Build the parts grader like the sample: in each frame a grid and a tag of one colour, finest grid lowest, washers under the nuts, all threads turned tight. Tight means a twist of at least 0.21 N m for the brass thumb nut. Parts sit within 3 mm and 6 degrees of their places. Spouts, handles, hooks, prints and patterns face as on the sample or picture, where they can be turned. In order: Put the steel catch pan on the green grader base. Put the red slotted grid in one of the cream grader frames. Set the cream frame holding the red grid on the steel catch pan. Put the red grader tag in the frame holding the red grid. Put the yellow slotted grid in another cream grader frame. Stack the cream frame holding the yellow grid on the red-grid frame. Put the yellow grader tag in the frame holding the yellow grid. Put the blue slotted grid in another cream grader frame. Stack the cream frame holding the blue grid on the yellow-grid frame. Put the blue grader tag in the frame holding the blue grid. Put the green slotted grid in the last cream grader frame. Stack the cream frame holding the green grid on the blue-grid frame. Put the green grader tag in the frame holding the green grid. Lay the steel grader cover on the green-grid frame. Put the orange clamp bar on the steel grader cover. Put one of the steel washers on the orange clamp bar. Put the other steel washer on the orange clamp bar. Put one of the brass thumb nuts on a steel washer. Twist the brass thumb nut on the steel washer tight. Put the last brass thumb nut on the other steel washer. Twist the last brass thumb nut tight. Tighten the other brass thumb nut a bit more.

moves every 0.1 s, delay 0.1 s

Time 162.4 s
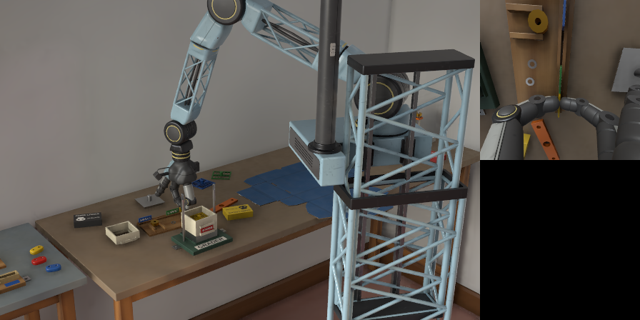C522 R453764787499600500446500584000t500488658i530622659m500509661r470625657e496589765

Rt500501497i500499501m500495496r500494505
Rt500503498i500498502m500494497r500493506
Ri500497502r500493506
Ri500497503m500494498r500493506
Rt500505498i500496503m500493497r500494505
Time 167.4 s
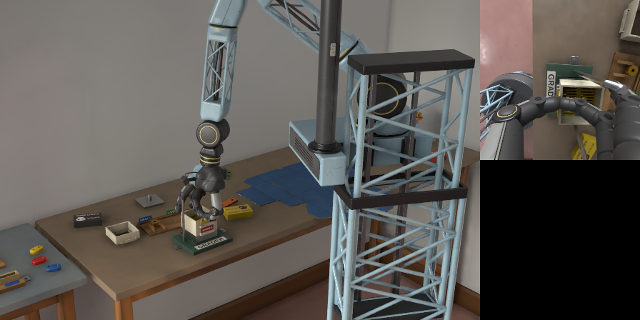C522 R474747734489599495438497578000t500488658i530594677m500507660r470604673e505564742

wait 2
Rt500504498m500494497r500502499
Rt500499500m500499500r500501500
Rm500501500
Rt500499500
Rt500499500m500502500
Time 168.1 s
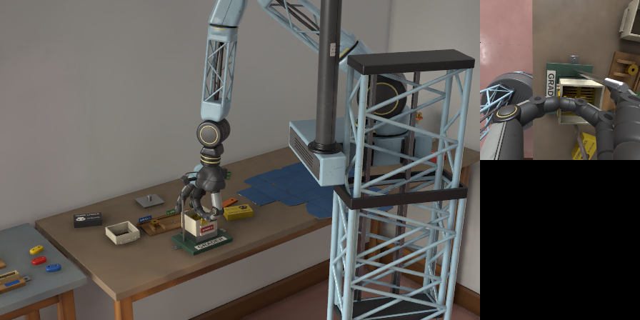C522 R475747734489599495438497578000t500488658i530594677m500507660r470604673e505564743

Rt500498500i500502499m500503501r500502499
Rt500495500i500504498m500507501r500503498
Rt500493500i500516491m500512501r500509494
Rt500495500i500517490m500512501r500509494
Ri500516490m500506501r500509494
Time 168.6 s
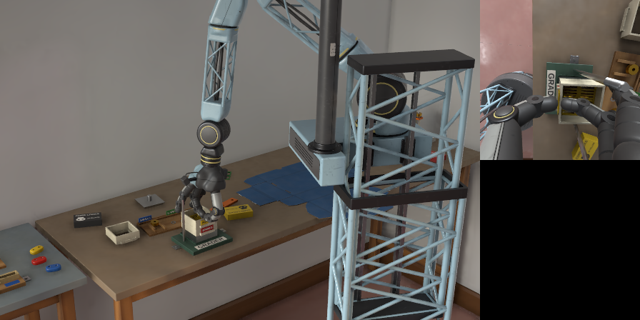C522 R475747734489599495438497578008t500483658i530600674m500514660r470607671e505564743

R500500499i500514490m500501500r500507495
Ri500512491m500498500r500507495
Rr500506494
Ri500504496r500506495
R500500501r500506495
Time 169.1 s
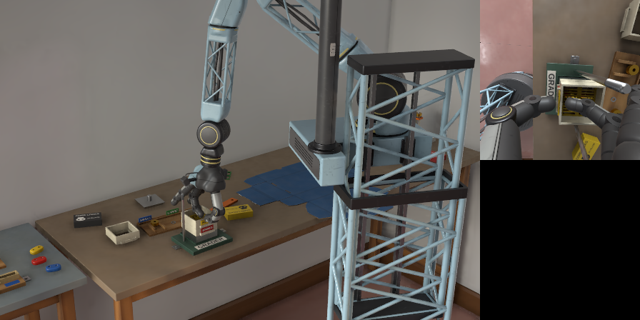C522 R475747734489599495438497578015t500480658i530623658m500518660r470618662e505565743

hold
hold
R501493500
R501487500
R500485500
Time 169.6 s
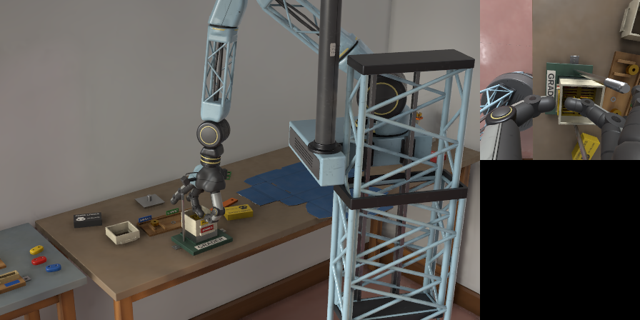C522 R475746734489599495438497578015t500480658i530624657m500518660r470624657e506562742

R500488500
R500493500
hold
hold
hold
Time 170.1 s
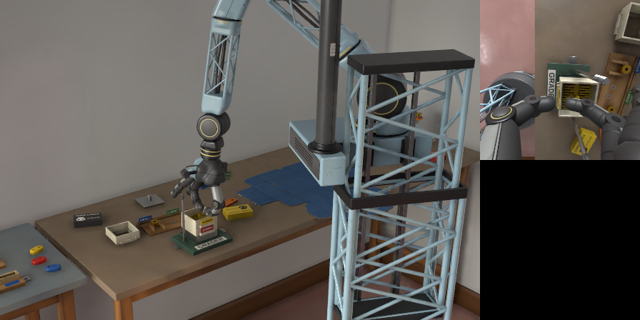C522 R475742734489599495438497578015t500480658i530624657m500518660r470625657e509560742

R500490500t500498500m500502500
R500478501
R500465504500498500500
R501460509500494500500
R499463521500487499500
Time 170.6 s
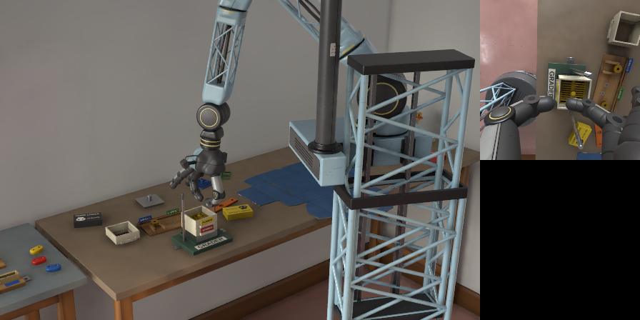C522 R475732735489599495436497577018t500478658i530624657m500520660r470624657e514554740

R498471533501480499500
R496484543501474499500
R497495546501471498500
R496501549501469498500
R496505553501466499500
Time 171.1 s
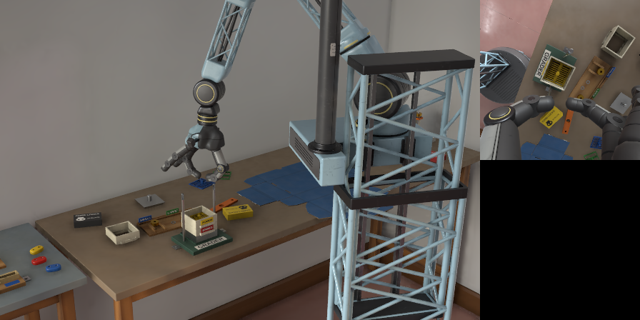C522 R473722753493599492411497545019t500478658i530624657m500520660r470624657e526547754

R496508559502464499500
R496511563502462499500
R495512565502460499500
R495512566502458500500
R496511566503458501500
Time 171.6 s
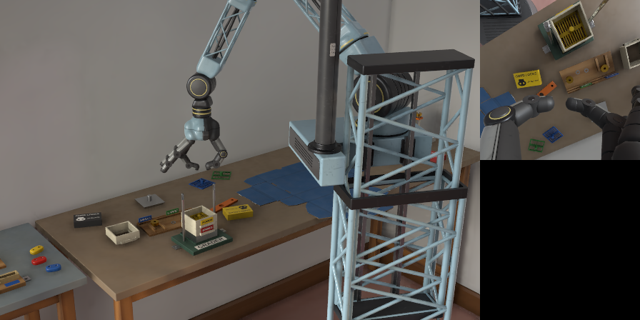C522 R470727787501600493404499472019t500478658i530624657m500520660r470624657e532560786

R496511565503458501500
R495511565503459501500
R495512566503459501500
R496512566502459502500
R497514563502459502500
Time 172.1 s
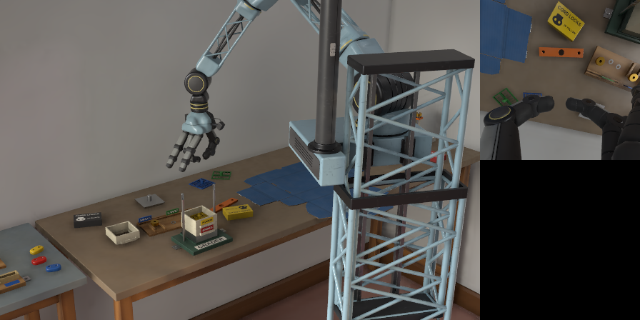C522 R468732818503600497442499418019t500478658i530624657m500520660r470624657e538572805

R497518562502461502500
R496526555502465502500
R496534546502470502500
R498541532501479502500
R498542519501487501500
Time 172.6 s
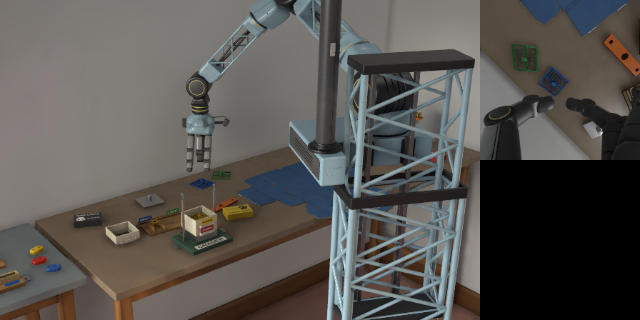C522 R466747847501600499503499400019t500478658i530624657m500520660r470624657e546597826

R499536508
R499525501
R499512498501500501500
hold
R500500500
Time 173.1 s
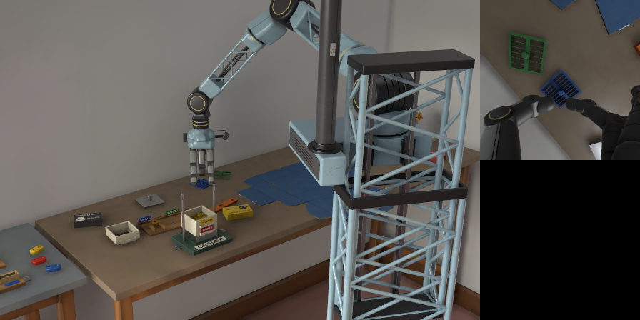C522 R466759849500600500508500400019t500478658i530624657m500520660r470624657e544606828

hold
R500500499
hold
R499505498
R499515497
R500522497
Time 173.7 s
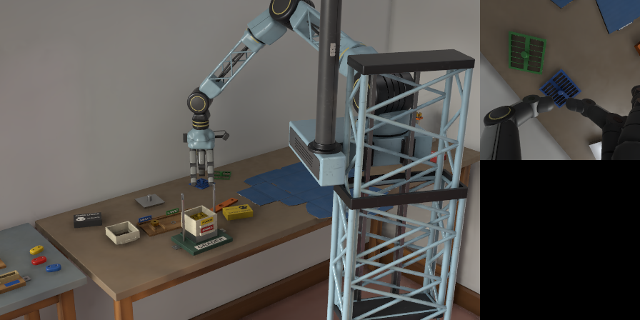C522 R466759849500600500508500400019t500478658i530624657m500520660r470624657e543606828

R500521498
R501514500
hold
hold
hold
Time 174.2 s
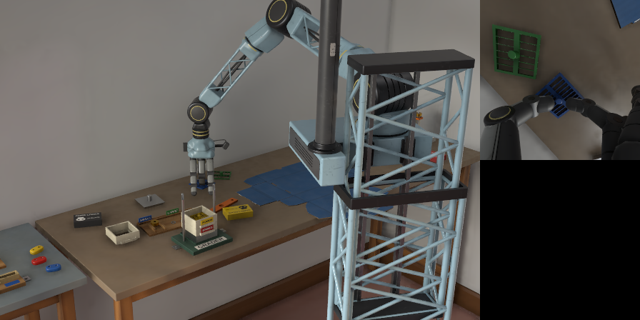C522 R466767848500600500508500400019t500478658i530624657m500520660r470624657e541612829

hold
Rt500504500m500496500
Rt500506500m500495500
Rm500495500
Rt500504500m500495500
Rt500503500m500495500
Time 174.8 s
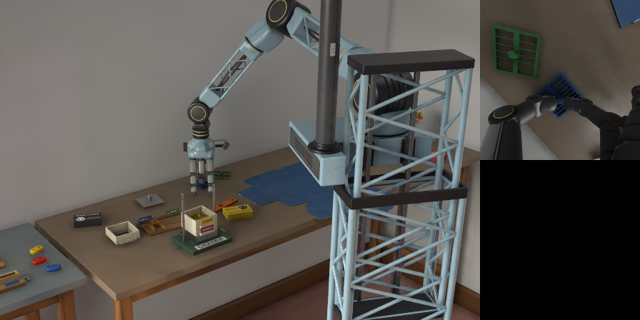C522 R466767848500600500508500400009t500483658i530624657m500515660r470624657e541612829

Rt500504500m500495500
Rt500500498i500500501m500497498
Rt500501497i500497503m500495496r500497502
Ri500494505r500495504
Rt500504499i500493506m500495498r500495504
Rt500505499i500492506m500495498r500492506
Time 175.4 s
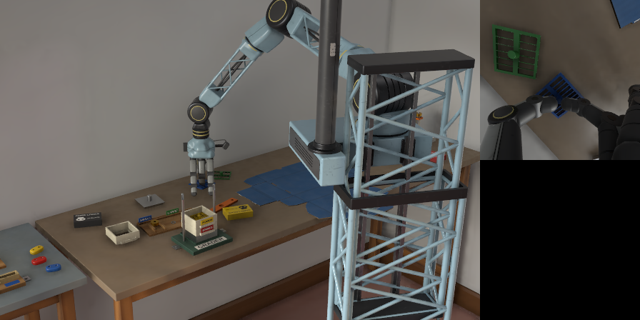C522 R466767848500600500508500400005t500484657i530620660m500512659r470621660e541611829

Ri500492506m500494498r500492506
Rt500505498i500492506m500492497r500492506
Ri500506495r500506495
Ri500506496r500506496
Ri500506495r500506495
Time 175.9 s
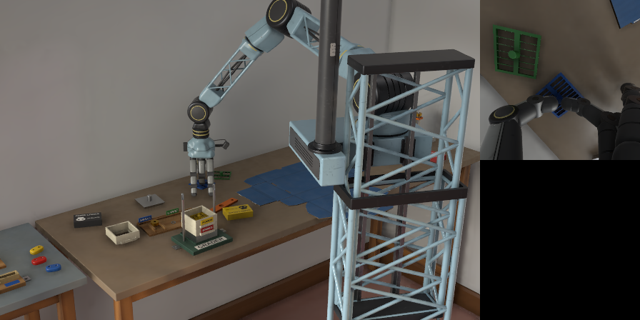C522 R466767848500600500508500400004t500484658i530615664m500512660r470616664e541611829

Rt500505497i500506495r500506495
Ri500504496r500504496
Ri500506495r500506495
hold
hold
hold
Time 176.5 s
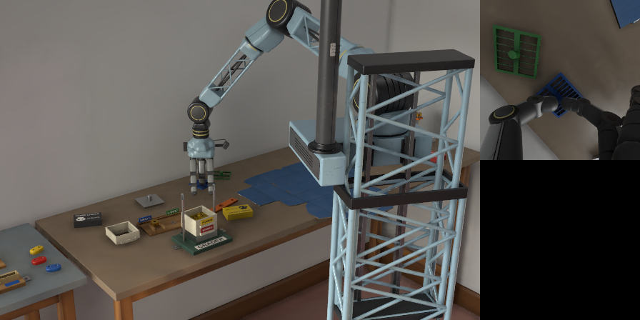C522 R466767848500600500508500400004t500484658i530626656m500512660r470626656e541611829

hold
R500491499
R499480497
R494467490
R488462479500501500500
R480465464500503500500
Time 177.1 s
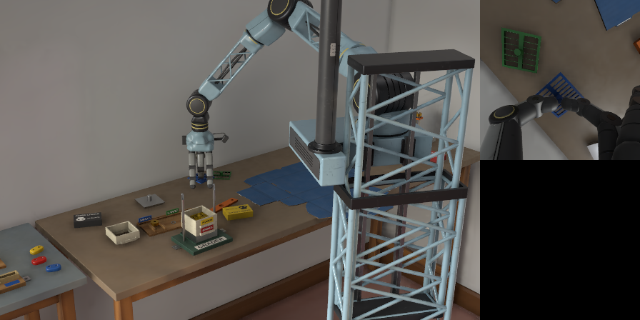C522 R464758845499600500508500400004t500484658i530625656m500512661r470626656e542606827

R474472453500504499500
R471482446500504499500
R469489444500504500500
R469494443499505500500e471494475
R468496442499505500500e470498475
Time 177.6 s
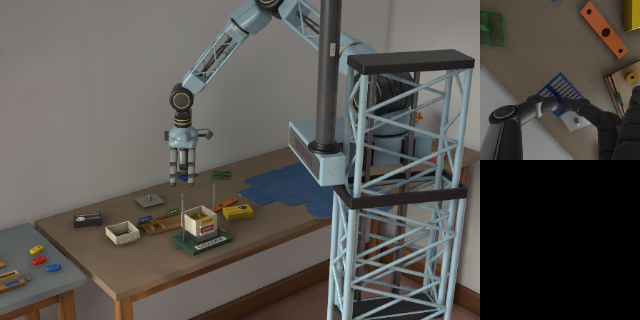C522 R449747817500600500500500400004t500484658i530625656m500512661r470626656e528593812

R468498442499504500500
R468498442500504500500
R468498442500504500500
R468498441500504500500
R468498442499504500500
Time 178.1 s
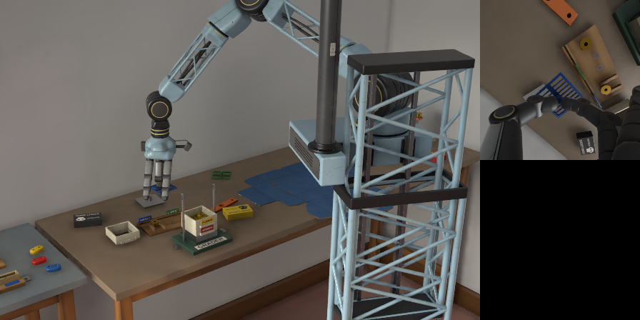C522 R433746788500600500492500400004t500484658i530625656m500512661r470626656e512592796

R469498442499505501500
R469498443500505501500
R469498442500504500500
R468499443500504500500
R470503446500504501500
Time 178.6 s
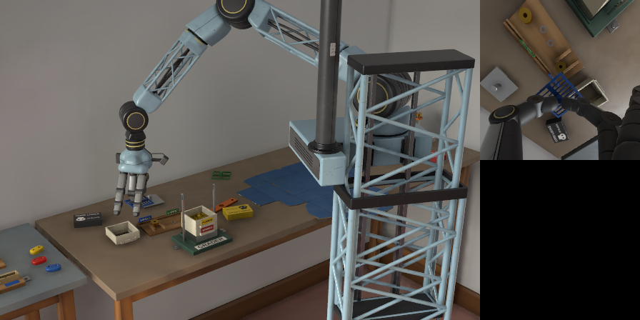C522 R417745758500600500484500401004t500484658i530625656m500512661r470626656e498596778

R476512456500504501500
R483519468
R491522484
R497519493
R500511498
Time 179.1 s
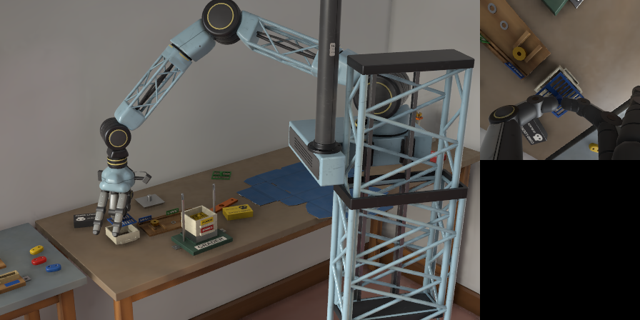C522 R409754744500600500480500402004t500484658i530626656m500512661r470626656e490604768

hold
hold
hold
hold
R500505503500501500500
R500510505
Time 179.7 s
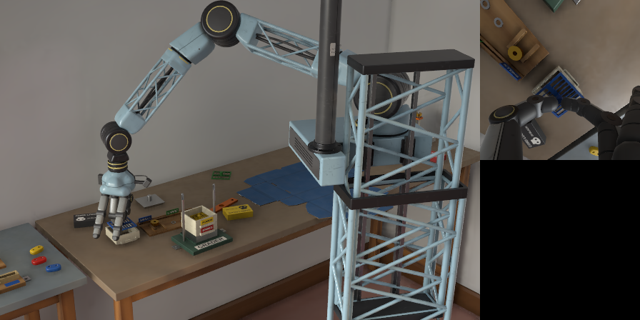C522 R409755744500600500480500402004t500484658i530626656m500512661r470626656e490605768

R500513504
R500511502
R501512500
R501513501
R500512501
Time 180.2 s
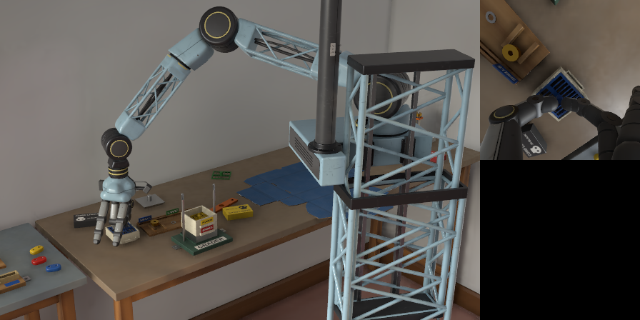C522 R409761745500600500480500402004t500484658i530626656m500512661r470626656e488609768

R500509500
hold
hold
R500500500
hold
hold
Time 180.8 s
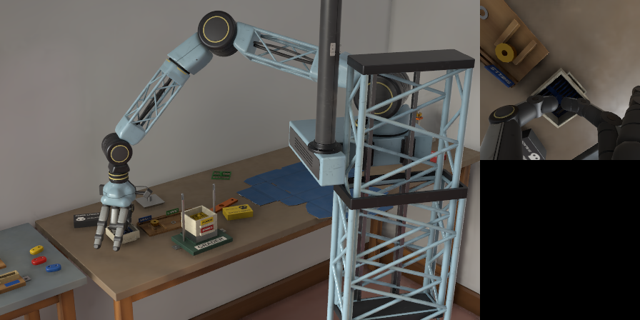C522 R409765745500600500480500402004t500484658i530626656m500512661r470626656e487612768

hold
Rt500503498i500501499m500496498r500501499
Rt500501500i500501500m500499500r500501500
Rt500499500m500501500
Ri500499501r500499501
Rt500498500m500502500
Rt500497500m500503500
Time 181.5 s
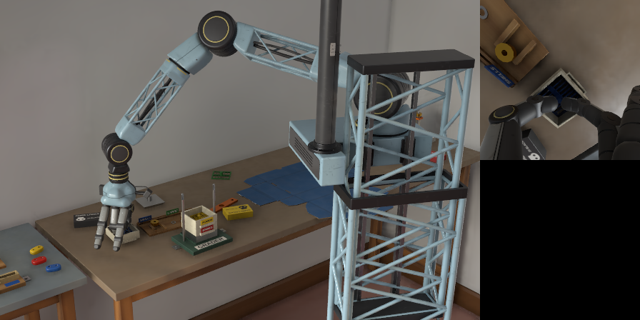C522 R409765745500600500480500402005t500484658i530625657m500512660r470624657e487612768

Rt500494500m500506500
Rt500493500m500507500
Rm500507501
Rt500495501m500506502
Rt500496501m500506502
hold
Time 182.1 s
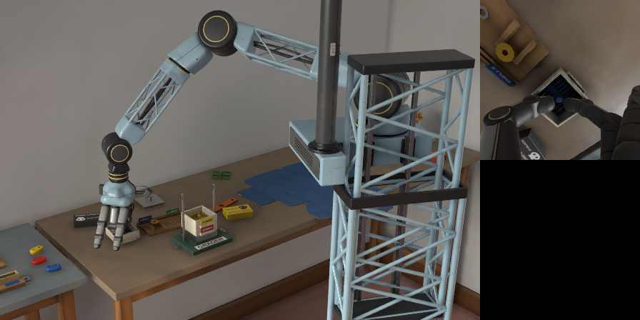C522 R409764745500600500480500402015t500478657i530625657m500517660r470625656e487612768

Rt500497502
Rt500500501m500502501r500499500
Rt500503500i500499501m500498499r500499501
R501496500t500500502m500501502
R501486500t500487512m500513510r500503497
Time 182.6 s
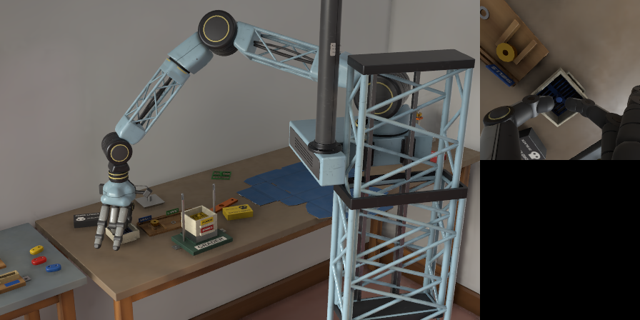C522 R409764745500600500480500402017t500479658i530625657m500518660r470623659e488612768

R500474500500502500500t500471517m500532517r500502498
R501467500500505500500t500464514i500500499m500535514e509478505
R501469501500513500500m500525507r500503497e508478501
R500475501499523500500i500502498r500503497e505480495
R500483499499532500500
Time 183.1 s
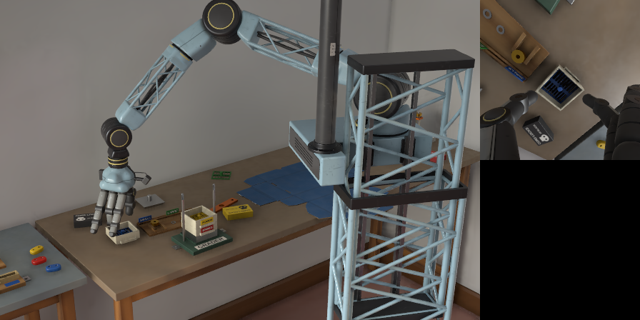C522 R409750745499600500463500407093t500440677i530621661m500556678r470623659e491601768

R500489499500540499500t500500499
R500494500500544499500
R499495500500546500500
R501496500499546500500
R501496501499546500500
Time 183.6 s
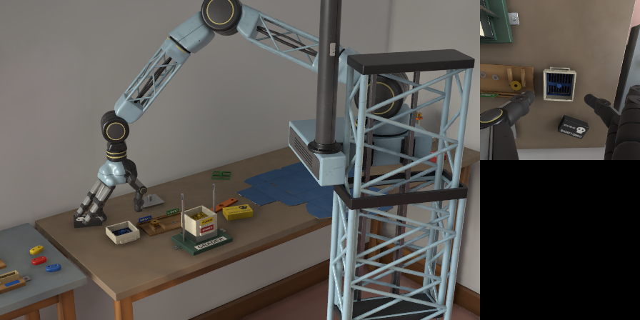C522 R409747745500600500409500459094t500440676i530623659m500557678r470623659e490595758

R500495500500546500500
R500495500500546500500
R501495499500546500500
R500496500500546500500
R500497500500544500500
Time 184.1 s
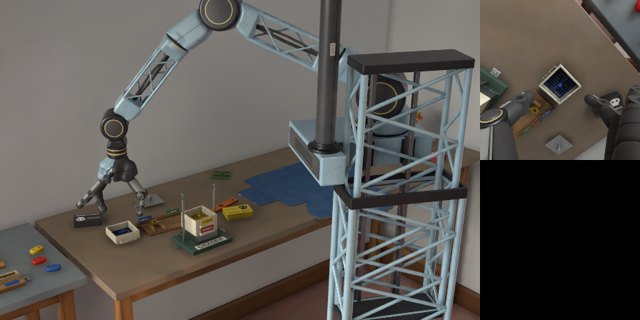C522 R409744745500600500408500539094t500440676i530623659m500557678r470623659e489591747

R500501500500542500500
R500507500500536500500
R500515500500527500500
R501520500500516500500
R501522500500507500500
